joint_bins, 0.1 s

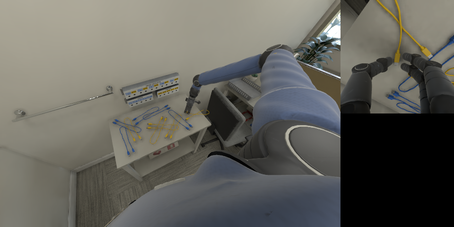R joints 85 61 -123 92 -46 -2 -16, 707 -529 42, 9 9 -99, -72 69 0, 21, tips 0 -22 176, 15 22 177, -15 20 177. Torso joints 881. Base. Head -27 51. Camera 124 -44 910, 56 -28 -78, -45 -89 0

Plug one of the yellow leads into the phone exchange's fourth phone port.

126 127 128 126 130 128 128 33 128 128 128 128 128 128 128 128 128 128 128 128 128 128 128
